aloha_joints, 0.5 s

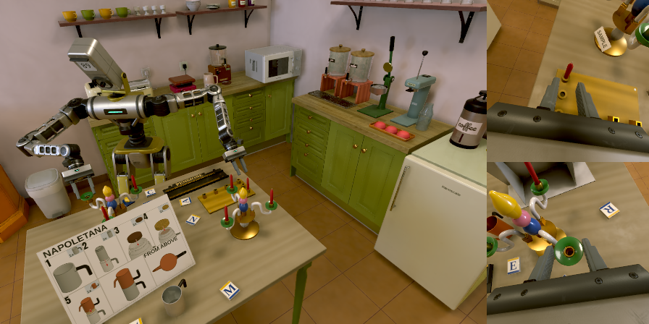R joints 70 33 -77 108 -136 62 46, 528 -24 168, 60 38 -71, 53 -85 -1, 49. L joints 78 116 -106 104 -129 25 50, 310 650 112, 59 38 -71, 54 -84 0, 30. Torso joints 419. Base. Camera 1444 684 914, -84 -2 -55, 0 100 -3
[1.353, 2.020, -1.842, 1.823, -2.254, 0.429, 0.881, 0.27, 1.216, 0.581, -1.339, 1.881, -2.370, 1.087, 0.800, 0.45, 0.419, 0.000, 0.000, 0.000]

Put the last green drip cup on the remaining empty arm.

[1.353, 2.020, -1.842, 1.823, -2.254, 0.429, 0.881, 0.27, 1.188, 0.577, -1.349, 1.873, -2.408, 1.071, 0.814, 0.36, 0.419, 0.000, 0.000, 0.000]
